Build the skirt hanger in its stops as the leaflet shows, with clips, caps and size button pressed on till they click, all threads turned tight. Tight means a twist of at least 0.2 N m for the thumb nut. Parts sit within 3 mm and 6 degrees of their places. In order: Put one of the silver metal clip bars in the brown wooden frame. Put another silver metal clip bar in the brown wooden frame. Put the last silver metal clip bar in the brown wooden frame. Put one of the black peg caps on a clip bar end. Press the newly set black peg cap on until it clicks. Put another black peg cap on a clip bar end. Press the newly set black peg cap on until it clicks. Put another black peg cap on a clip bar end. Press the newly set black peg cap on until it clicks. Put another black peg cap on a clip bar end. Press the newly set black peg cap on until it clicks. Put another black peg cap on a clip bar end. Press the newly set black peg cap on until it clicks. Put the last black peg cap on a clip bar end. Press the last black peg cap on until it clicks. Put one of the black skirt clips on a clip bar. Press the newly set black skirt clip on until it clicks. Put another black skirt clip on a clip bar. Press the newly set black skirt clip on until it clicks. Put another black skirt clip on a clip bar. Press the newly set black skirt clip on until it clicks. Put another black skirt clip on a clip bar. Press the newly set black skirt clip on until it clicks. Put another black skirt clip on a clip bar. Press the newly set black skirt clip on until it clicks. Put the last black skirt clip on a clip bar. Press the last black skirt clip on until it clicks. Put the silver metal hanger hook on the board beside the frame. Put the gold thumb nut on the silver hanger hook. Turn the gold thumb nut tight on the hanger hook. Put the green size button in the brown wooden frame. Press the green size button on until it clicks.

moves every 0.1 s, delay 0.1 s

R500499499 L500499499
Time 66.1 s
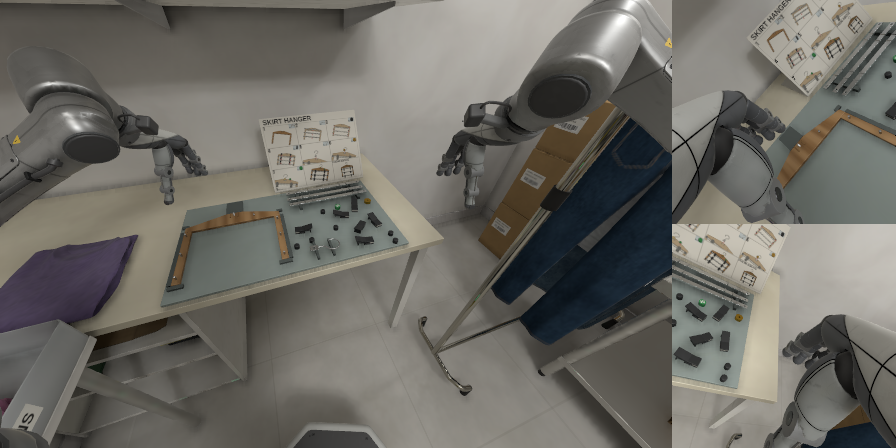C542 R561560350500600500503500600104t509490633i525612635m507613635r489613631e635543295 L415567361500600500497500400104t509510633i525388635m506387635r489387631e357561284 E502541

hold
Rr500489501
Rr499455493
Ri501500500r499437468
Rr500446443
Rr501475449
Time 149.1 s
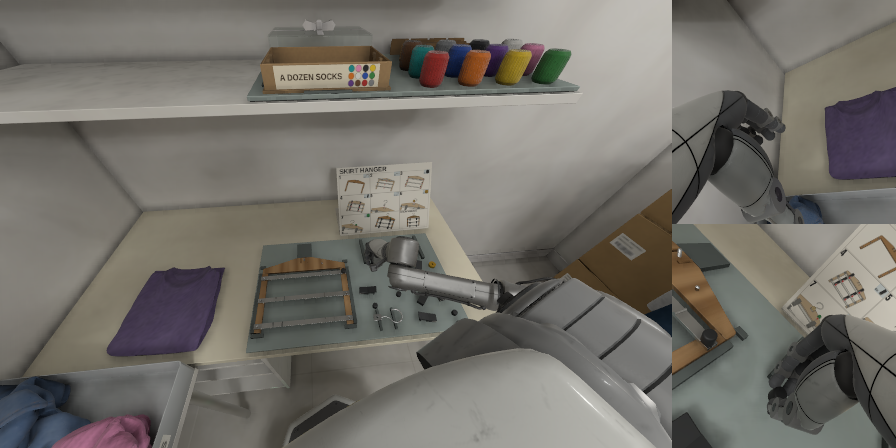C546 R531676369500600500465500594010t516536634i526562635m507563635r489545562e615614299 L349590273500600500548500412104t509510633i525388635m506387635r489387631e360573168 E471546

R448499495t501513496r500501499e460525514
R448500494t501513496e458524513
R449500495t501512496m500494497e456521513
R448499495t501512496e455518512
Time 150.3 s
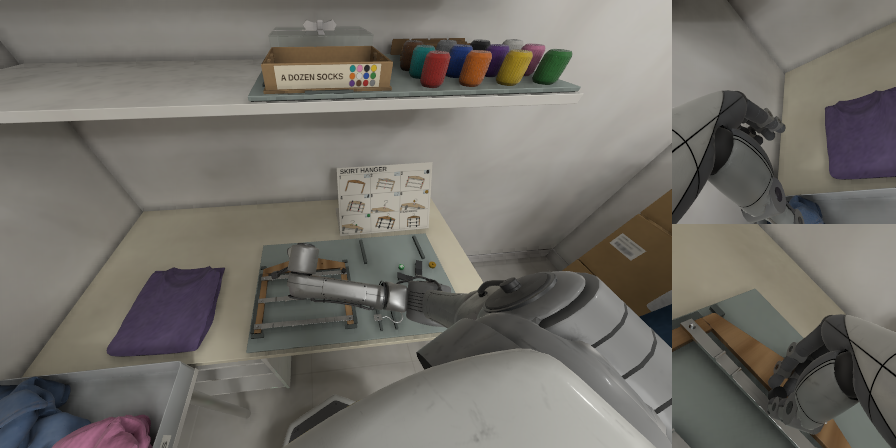C546 R463676363501600500465500594009t516537634i526561636m507563635r489546560e556634313 L349591273500600500548500412104t509510633i525388635m506387635r489387631e360573168 E471546

R450498496t501512496
R456499496t501512496
R464500496t501512496
R475503497t501512496
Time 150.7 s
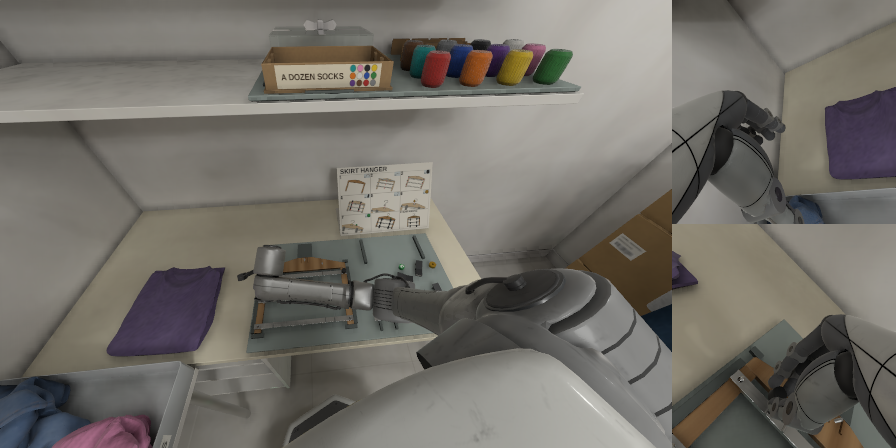C546 R441676361501600500465500594009t516537634i526561635m507563635r489546560e536633314 L349591273500600500548500412104t509510633i525388635m506387635r489387631e360573168 E471546

R485505498t501512496
R494504499t501512496
Rt501512496
Rt501512496
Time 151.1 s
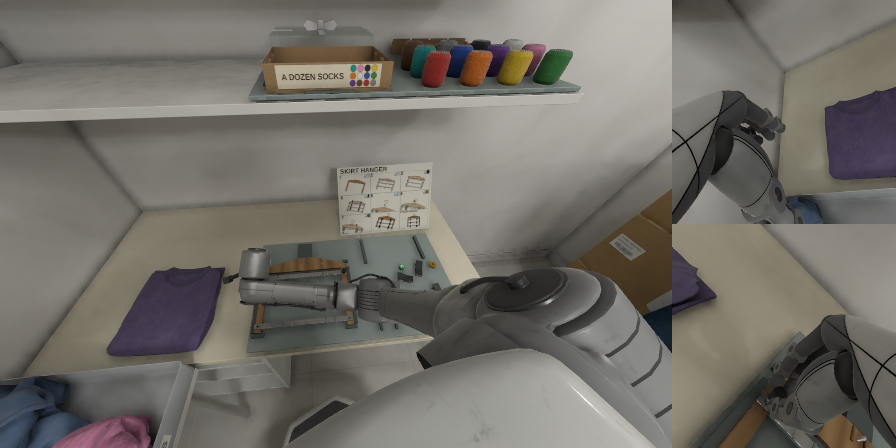C546 R433678360501600500465500594009t516537634i526561635m507563635r489546560e528632313 L350590273500600500548500412104t509510633i525388635m506387635r489387631e360573168 E471546

Rt501512496
Rt501512496
Rt501512496
Rt501512496
Rt501512496
Rt501512496
Rt501512496
Rt501512496
Rt501512496
R502500499t501512496
R502503499t501512496
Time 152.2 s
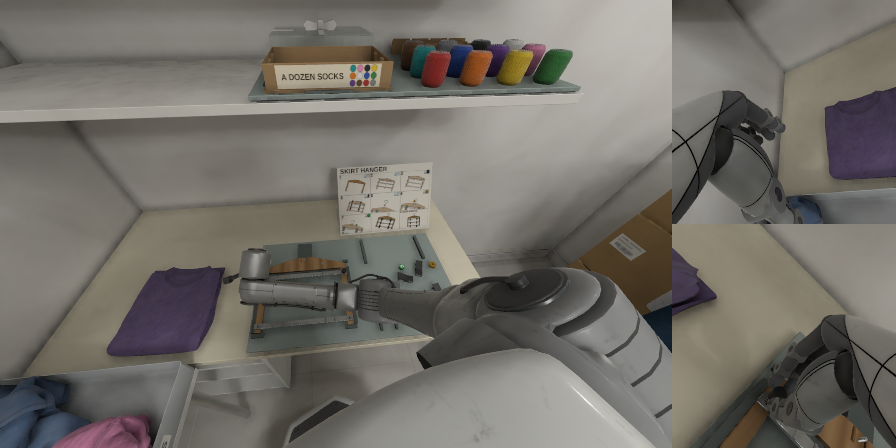C546 R433678360500600500465500594009t516537633i526561635m507563635r489546560e528632313 L349590273500600500548500412104t509510633i525388635m506387635r489387631e360573168 E471546

R502506498t501512496
R501509498t501512496e500500501
R501508499t501512496e500499502
Rt501512496e499499500
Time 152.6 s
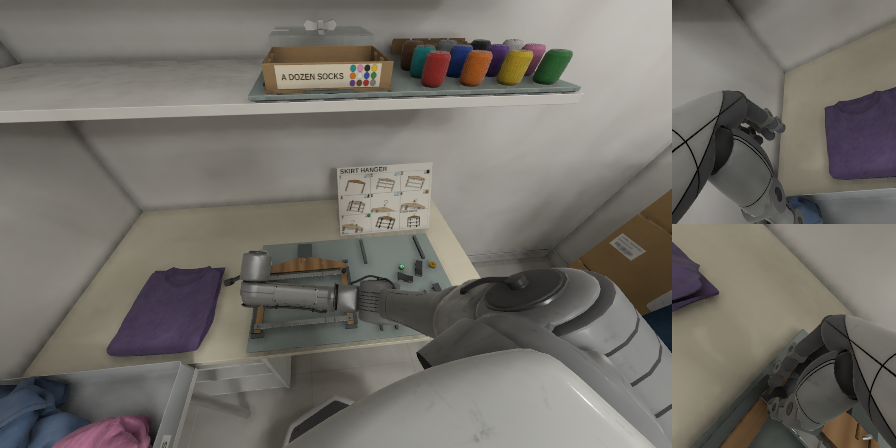C546 R433680360500600500465500594009t516537633i526561635m507563635r489546560e528632313 L349590273500600500548500412104t509510633i525388635m506387635r489387631e360573168 E471546

R502500500t501512496
Rt501512496
Rt501512496
Rt500506499i499496499m500497499
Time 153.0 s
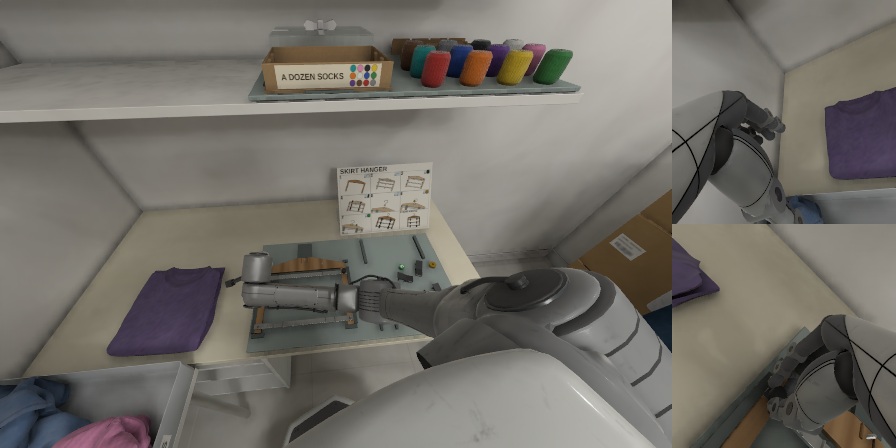C546 R434682360500600500465500594009t516537633i526561636m507563635r489546560e529632312 L349590273500600500548500412104t509510633i525388635m506387635r489387631e360573168 E471546

Rt500499500i500499500m500499500
Ri500501500m500501500
hold
Rt500500499i500501500m500501500
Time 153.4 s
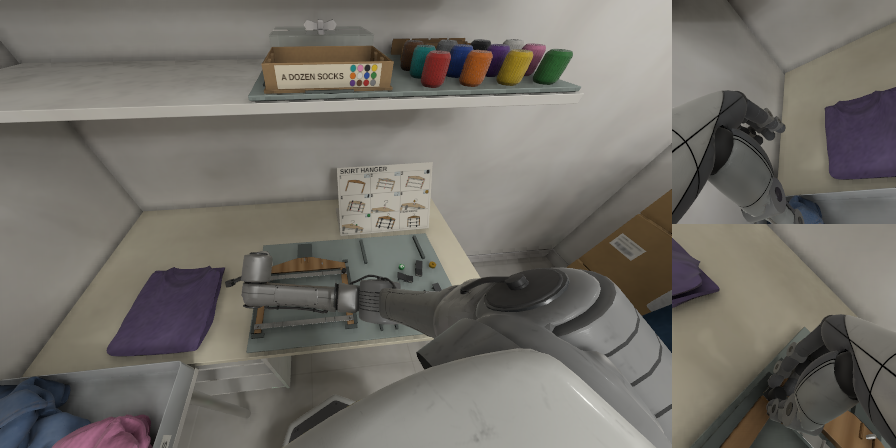C546 R434681360500600500465500594012t516535634i526562636m507563635r489546560e529632313 L349590273500600500548500412104t509510633i525388635m506387635r489387631e360573168 E471546

Rt500499500i500502500m500501500
Rt499495500i500506500m500506500
Rt499494500i499510499m500509499r500498505
Rt499495501i499507500m500506500r500497507
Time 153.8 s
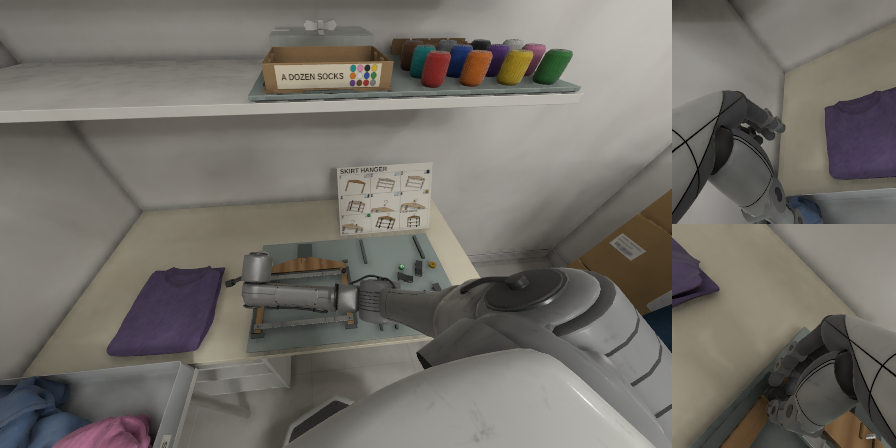C546 R434682360500600500465500594016t516533633i526565636m507566635r489546560e529632313 L349590273500600500548500412104t509510633i525388635m506387635r489387631e360573168 E471546

Rt500498501r500497507
R501494499t500500501r500499506
R501486499t500501500r500500504
R505485496
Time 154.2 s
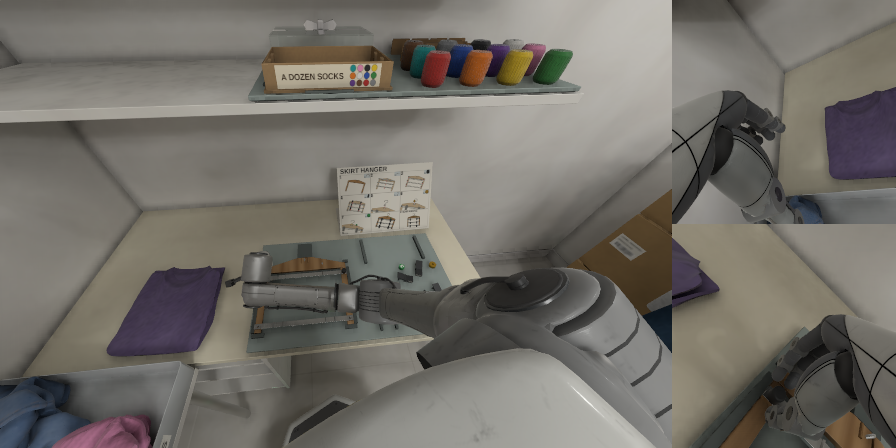C546 R434681360500600500465500594027t515529634i525572636m507572635r489543568e529632313 L349590273500600500548500412104t509510633i525388635m506387635r489387631e360573168 E471546

R513491488r500500502
R516502486r500500501
R511512491
R506517495
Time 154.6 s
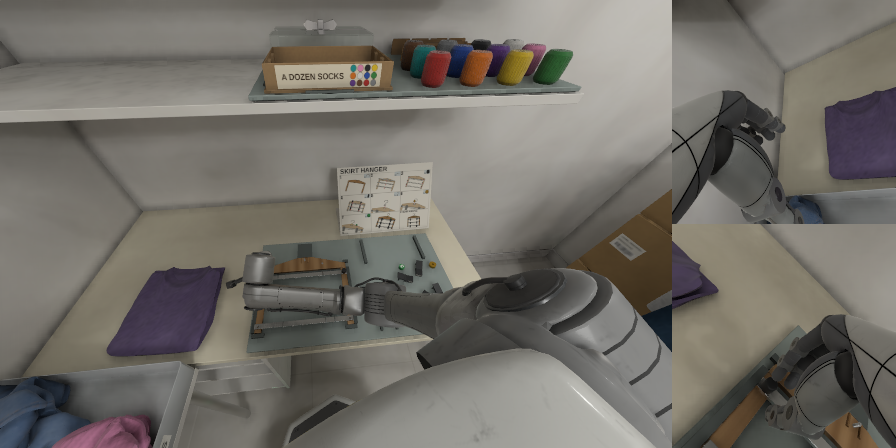C546 R437678356500600500465500594026t515530634i525572636m507572635r489543571e533634311 L349590273500600500548500412104t509510633i525388635m506387635r489387631e360573168 E471546

R505520496
R505521496
R505521497
Ri501498501
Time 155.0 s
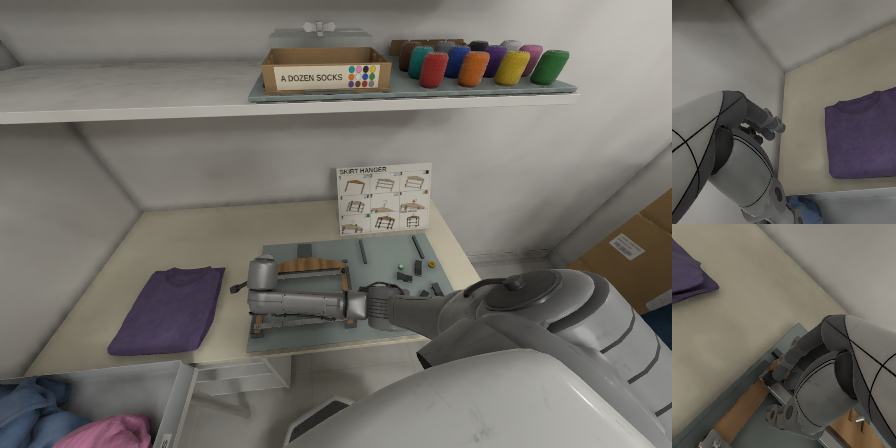C546 R437680357497600503465496594027t515530634i525573635m507572635r489543571e534635310 L349591274500600500548500412104t509510633i525388635m506387635r489387631e360573169 E471546

hold
R505520497
R503512498e498498503
R500497500e495495507
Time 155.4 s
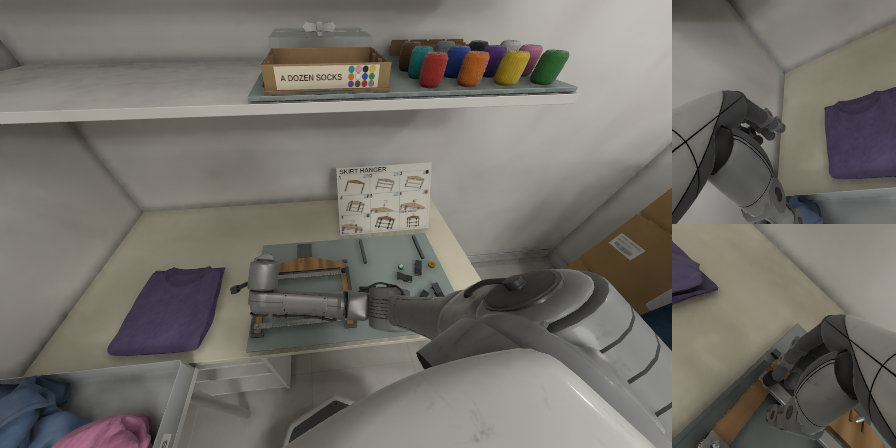C546 R437679357497600504465495594026t515530634i526572634m507572635r489543571e534636310 L349591274500600500548500412104t509510633i525388635m506387635r489387631e359573170 E471546

R505489500e499497506
R517487497498501499500e511501501
R533490493499504500500e524505495
R545495489500508499500i499500500e531508488
